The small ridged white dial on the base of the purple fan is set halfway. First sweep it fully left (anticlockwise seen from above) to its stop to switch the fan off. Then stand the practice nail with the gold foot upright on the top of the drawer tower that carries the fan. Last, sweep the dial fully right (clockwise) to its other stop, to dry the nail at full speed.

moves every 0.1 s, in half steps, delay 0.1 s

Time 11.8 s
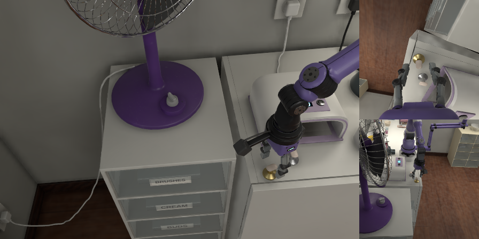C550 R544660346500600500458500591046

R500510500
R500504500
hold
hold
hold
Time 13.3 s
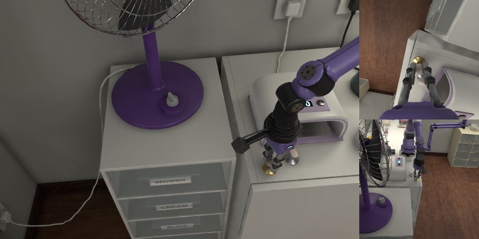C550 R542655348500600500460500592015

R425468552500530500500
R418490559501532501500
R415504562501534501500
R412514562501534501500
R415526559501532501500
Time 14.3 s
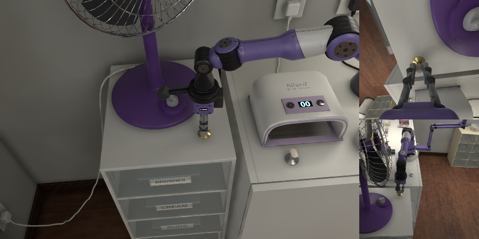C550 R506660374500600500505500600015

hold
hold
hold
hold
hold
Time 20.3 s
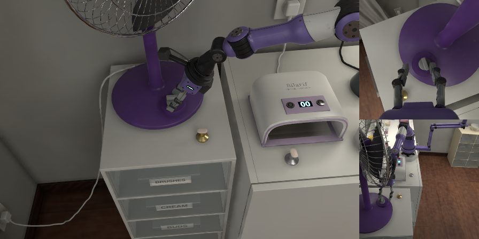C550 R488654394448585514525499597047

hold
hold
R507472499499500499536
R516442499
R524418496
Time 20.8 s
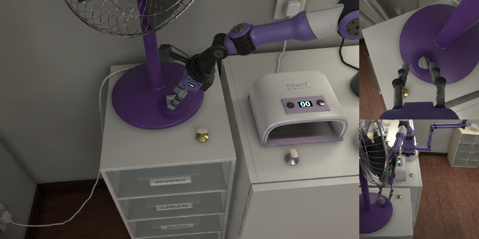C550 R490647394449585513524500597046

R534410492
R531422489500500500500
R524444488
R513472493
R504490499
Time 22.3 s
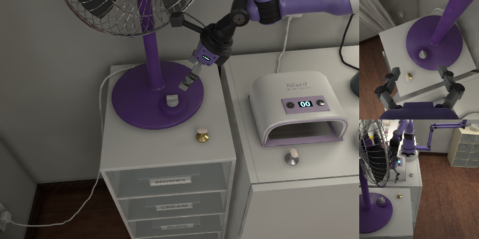C550 R497630391449585513525500597082

hold
hold
hold
hold
hold
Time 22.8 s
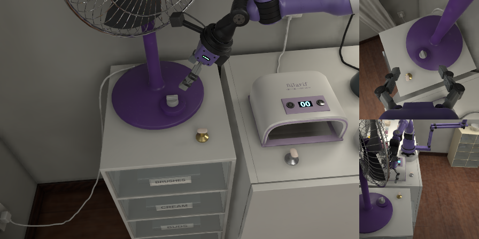C550 R497630391449585513525500597082

hold
hold
hold
hold
hold
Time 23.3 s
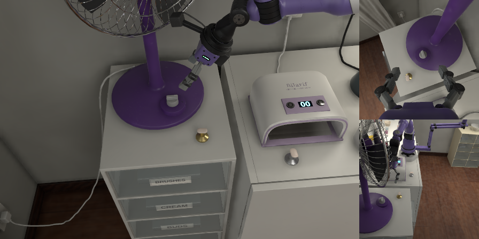C550 R497630391449585513525500597082

hold
hold
hold
hold
hold
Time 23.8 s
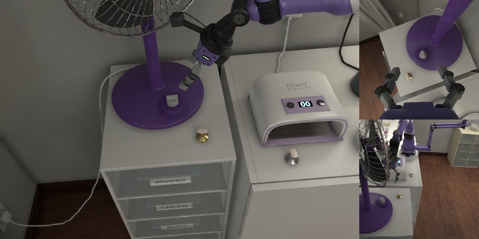C550 R497630391449585513525500597082

hold
hold
hold
hold
hold
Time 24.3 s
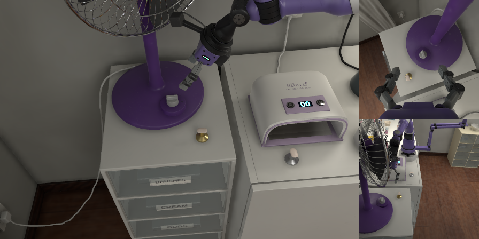C550 R497630391449585513524500597082

hold
hold
hold
hold
hold
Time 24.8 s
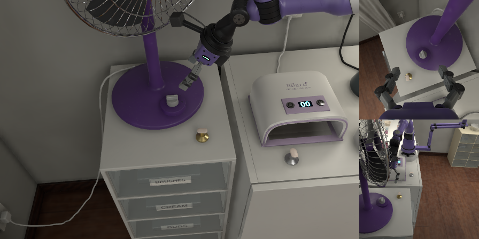C550 R497630391449585513525500597082

hold
hold
hold
hold
hold
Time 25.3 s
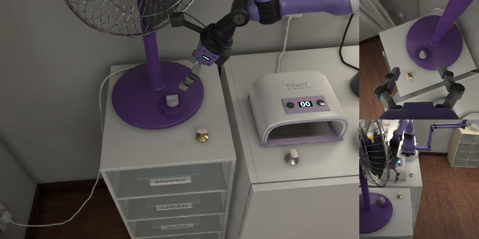C550 R497630391449585513525500597082

done
